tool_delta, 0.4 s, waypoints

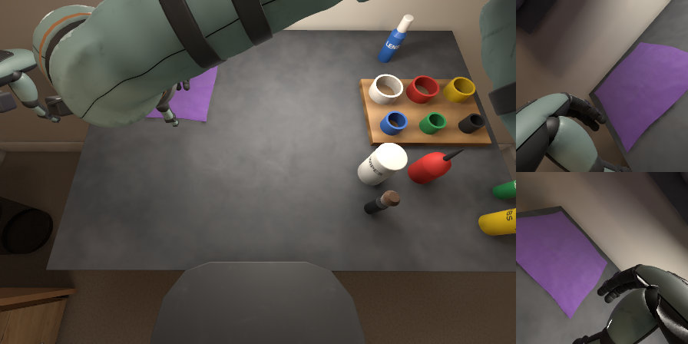R -134 326 250, 1 100 3, 4 -3 100, 58, tips 13 4 104, 18 74 105, 3 75 105. L -330 326 257, 0 100 3, -4 3 -100, 58, tips 12 -4 104, 18 -74 105, 3 -75 105. Base. Head 0 52. Camera 457, 0 93 36, 100 0 0

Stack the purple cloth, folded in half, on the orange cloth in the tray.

R507628594503500500501t500500500i500499500m500500500 L495372594497500500501t500500500i500500500m500500500
